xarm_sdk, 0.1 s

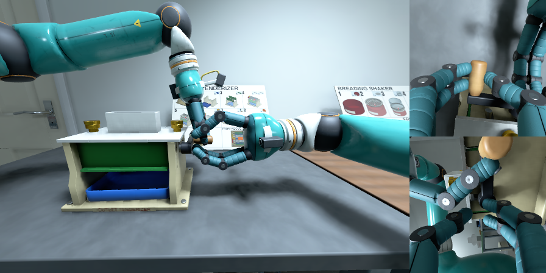R 403 175 116, -50 86 -8, 4 -7 -100, 13, tips 0 -16 145, 12 14 148, -12 15 146. L 469 206 107, 15 -20 -97, -82 -57 0, 15, tips 0 15 144, 12 -15 146, -12 -18 144. Base. Head 29 14. Camera 189 45 188, 85 47 -24, 49 -87 0
right.set_servo_cartesian([402.7, 174.9, 115.8, -94.7, 0.3, 29.9])
right.set_gripper_position(88)
right.move_thumb(0.0, -15.7, 145.4)
right.move_index(11.5, 14.3, 148.0)
right.move_middle(-11.5, 14.8, 146.3)
left.set_servo_cartesian([468.7, 205.9, 107.0, -179.7, -14.4, -55.3])
left.set_gripper_position(99)
left.move_thumb(0.0, 15.2, 144.3)
left.move_index(11.5, -15.0, 146.2)
left.move_middle(-11.5, -18.0, 143.9)
base.move(0.0, 0.0, 0.0)
head.move(29.2, 14.0)

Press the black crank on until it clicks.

right.set_servo_cartesian([415.9, 151.7, 119.5, -94.3, 0.2, 30.3])
right.set_gripper_position(105)
right.move_thumb(0.0, -15.7, 144.9)
right.move_index(11.5, 19.1, 150.2)
right.move_middle(-11.5, 14.0, 145.7)
left.set_servo_cartesian([469.1, 205.1, 106.8, -179.6, -14.5, -55.3])
left.set_gripper_position(0)
left.move_thumb(0.0, -15.6, 127.0)
left.move_index(11.5, 16.4, 129.3)
left.move_middle(-11.5, 3.8, 133.1)
base.move(-0.1, 0.2, 0.0)
